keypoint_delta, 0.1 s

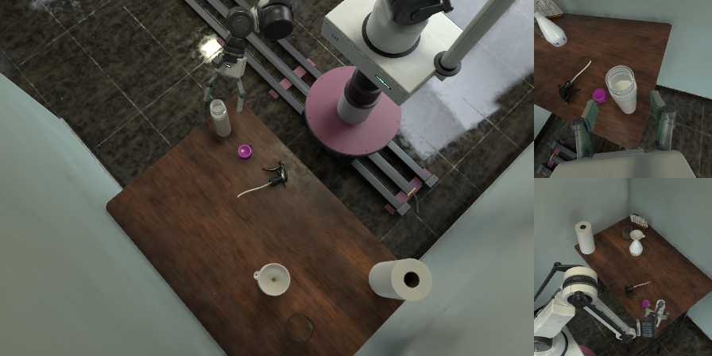R -128 1127 526, -24 69 -68, -94 0 34, 94. Camera 1287, 1 97 25, 100 -1 0

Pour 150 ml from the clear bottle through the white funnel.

R507507518497502500499502504
